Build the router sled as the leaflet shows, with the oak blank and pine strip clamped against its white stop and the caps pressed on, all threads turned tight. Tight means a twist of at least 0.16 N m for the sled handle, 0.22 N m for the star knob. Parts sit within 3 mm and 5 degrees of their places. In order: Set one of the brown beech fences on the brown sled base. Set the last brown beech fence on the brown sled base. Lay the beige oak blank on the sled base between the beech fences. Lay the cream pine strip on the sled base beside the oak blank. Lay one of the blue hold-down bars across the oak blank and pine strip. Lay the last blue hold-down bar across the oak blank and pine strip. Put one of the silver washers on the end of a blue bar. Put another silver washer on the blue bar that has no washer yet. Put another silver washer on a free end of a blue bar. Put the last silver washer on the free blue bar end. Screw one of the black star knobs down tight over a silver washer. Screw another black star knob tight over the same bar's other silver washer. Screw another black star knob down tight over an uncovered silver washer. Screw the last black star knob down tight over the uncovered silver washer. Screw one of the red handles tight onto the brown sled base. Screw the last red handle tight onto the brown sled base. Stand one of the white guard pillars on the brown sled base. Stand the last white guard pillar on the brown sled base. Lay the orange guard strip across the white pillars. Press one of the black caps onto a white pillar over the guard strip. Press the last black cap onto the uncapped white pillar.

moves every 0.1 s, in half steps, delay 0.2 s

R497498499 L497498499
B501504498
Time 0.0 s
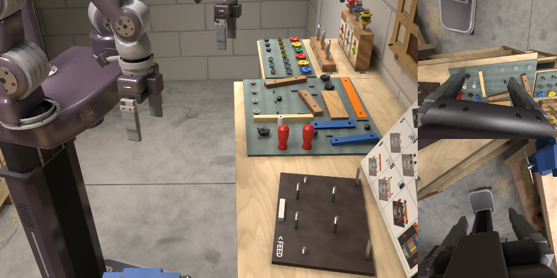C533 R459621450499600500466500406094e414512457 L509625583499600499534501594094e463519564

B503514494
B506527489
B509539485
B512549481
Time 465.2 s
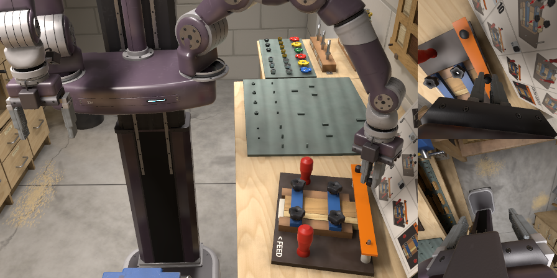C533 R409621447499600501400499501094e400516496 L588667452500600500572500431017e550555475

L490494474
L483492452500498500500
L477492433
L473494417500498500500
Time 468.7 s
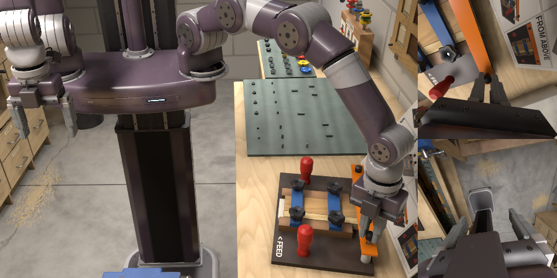C533 R409621447499600501400499501094e400516496 L576673413499600500575500433017e542570454

L498512501
L496510502
L497506504
hold
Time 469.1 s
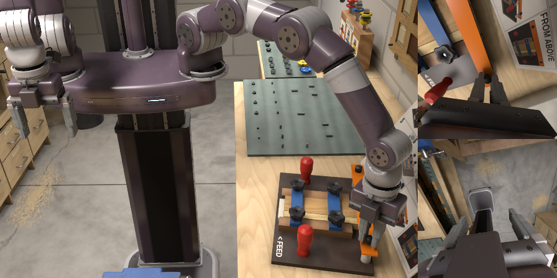C533 R409621447499600501400499501094e400516496 L576676413500600500575500433017e542573453

hold
L498502501
L498506501
L496510502
L497514504
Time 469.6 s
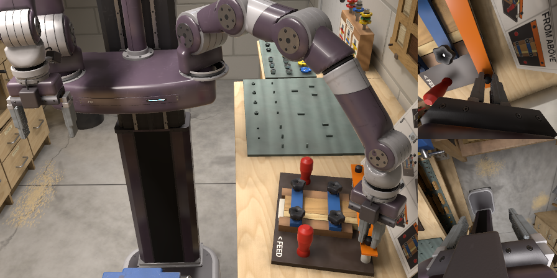C533 R409621447500600501400500501094e400516496 L576676413500600500575500433017e542573453

L497518504
L496518502
L496518502
hold
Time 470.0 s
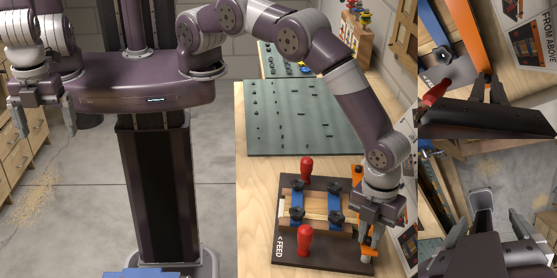C533 R408621447500600501400500501094e400516496 L577676413500600499575499433017e542574453

hold
L496516502
L496512502
L496506502
L496500502
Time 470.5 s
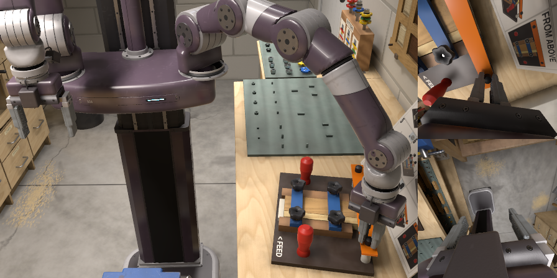C533 R409621447500600501400500501094e400516496 L577676413500600499575500433017e542574453

L496496502
L496494502
hold
L496492502
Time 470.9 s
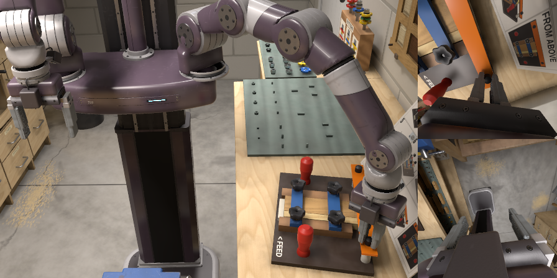C533 R409621447499600501400499501094e400516496 L577676413500600500575500433017e542573453

hold
hold
L496492502500500500515
hold
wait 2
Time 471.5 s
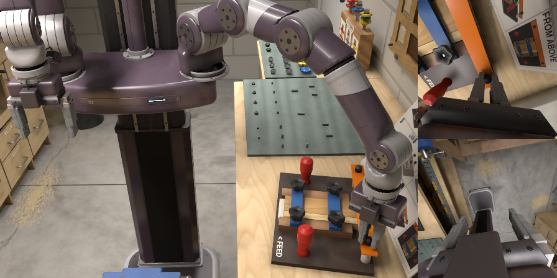C533 R409621447499600501400499501094e400516496 L576676413499600500575501433032e542572453

hold
L501500502
hold
hold
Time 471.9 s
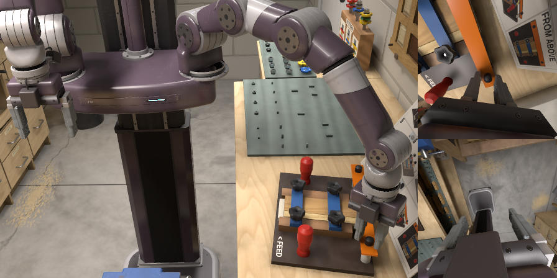C533 R409621447499600501400499501094e400516496 L576676413499600500575501433032e542573453

hold
L496488505
L495480507500500500540
L488466520500500500540
L479456537500500500540
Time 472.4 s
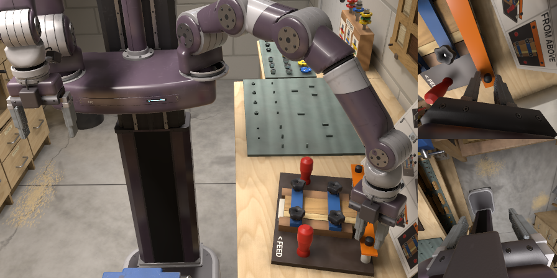C533 R409621447499600501400499501094e400516496 L576674414499600500575500433034e542571454

L468450558500500500522
L461448574
L454450582
L452452588
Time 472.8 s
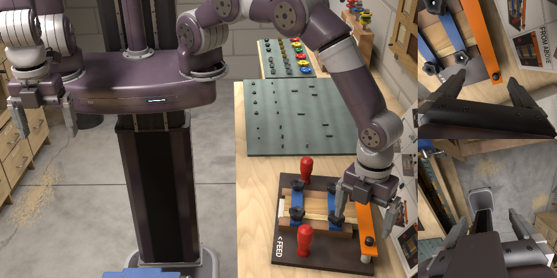C533 R409621447499600501400499501094e400516496 L571665423500600500575500433094e538555460

L452454588
L454454587
L457458580
L462462571
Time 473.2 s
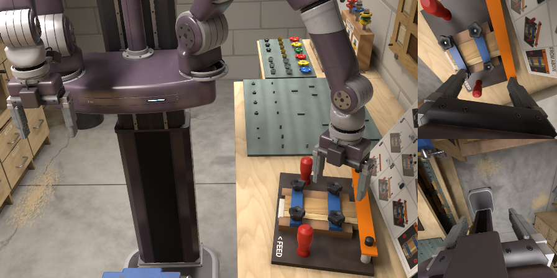C533 R409621447499600501400499501094e400516496 L562655441500600499575499434094e532539472

L472474552
L481484531
L490492515
hold
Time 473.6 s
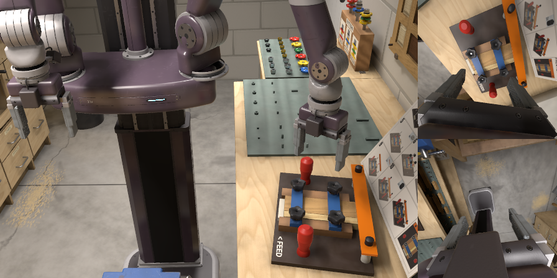C533 R409621447499600501400499501094e400516496 L555648454500600499575500434094e527531479

hold
hold
hold
hold
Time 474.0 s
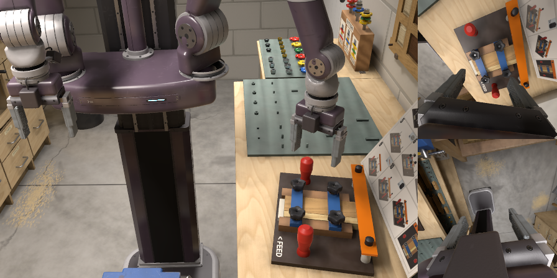C533 R409621447499600501400499501094e400516496 L554648455499600500575500433094e527531480

hold
hold
hold
hold
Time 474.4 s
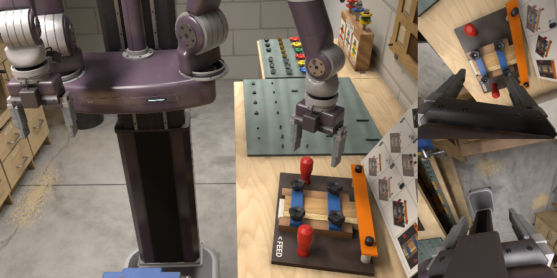C533 R409621447499600501400499501094e400516496 L554648455499600500575500433094e527531480

hold
hold
hold
hold
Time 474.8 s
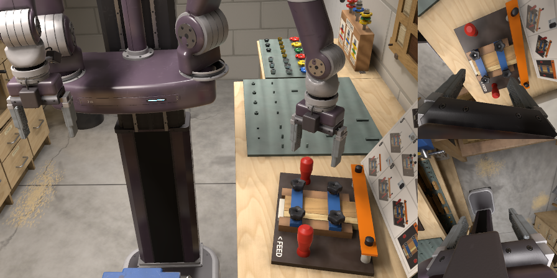C533 R409621447499600501400499501094e400516496 L554648455499600500575501433094e527531479

done
